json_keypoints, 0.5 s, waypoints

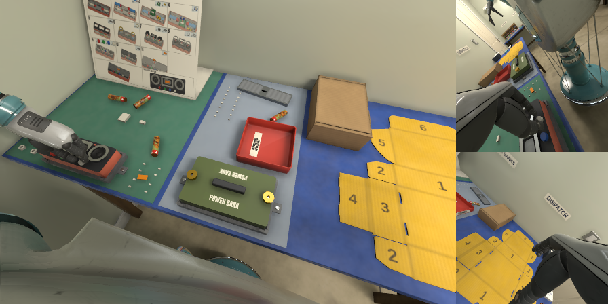R 314 -453 313, 0 0 -100, 100 0 0, 96, tips 15 -12 123, 21 106 124, 4 106 125. L 272 448 70, -2 3 -100, -22 98 4, 6, tips 16 -32 125, 15 -61 126, 7 -45 63. Base. Head 18 57. Camera 158 22 470, 52 17 -84, 31 -95 0
{"right": {"points": [314.6, -453.2, 432.6, 256.4, -452.9, 312.7, 372.4, -453.0, 312.5], "thumb": [15.0, -12.0, 123.1], "index": [21.2, 105.6, 124.3], "middle": [4.0, 106.3, 125.3]}, "left": {"points": [274.2, 444.2, 189.9, 269.2, 461.0, 70.5, 274.8, 435.4, 69.6], "thumb": [16.0, -31.9, 124.9], "index": [15.4, -61.4, 125.5], "middle": [6.9, -44.7, 62.9]}, "base": [0.0, 0.0, 0.000], "head": [0.315, 0.994]}

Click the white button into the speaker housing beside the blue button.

{"left": {"points": [274.2, 444.1, 197.9, 269.0, 461.4, 78.5, 274.9, 434.9, 77.5], "thumb": [14.9, -31.4, 124.9], "index": [14.8, -62.0, 125.5], "middle": [5.9, -43.4, 71.8]}}
